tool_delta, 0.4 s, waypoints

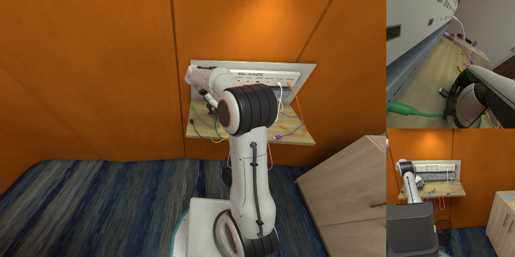R 154 541 594, 4 100 3, 96 -3 -29, 4, tips 24 48 154, 26 85 156, 9 62 105, -14 58 93, -31 56 84. Base. Camera 1418, 0 74 67, 100 0 0

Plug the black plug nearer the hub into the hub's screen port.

R500500503500500500496t500504501i500495501m500500500r500500500l501500499 B500500500
